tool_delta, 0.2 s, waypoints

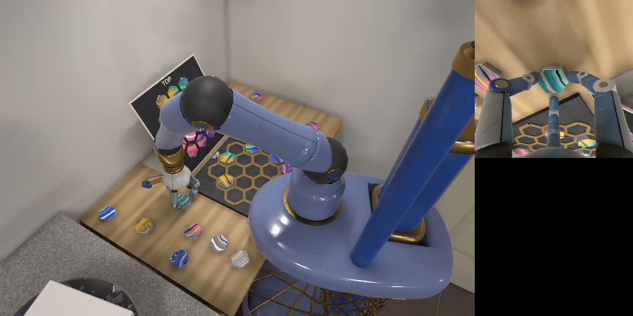R -193 862 616, 0 100 -1, 9 1 100, 49, tips 0 -33 146, 28 16 146, -28 16 147. Base. Camera 892, -1 74 67, 100 1 0

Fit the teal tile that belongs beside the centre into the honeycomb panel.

R500500505500500500498t500502500i498499500m502499500 B500500500
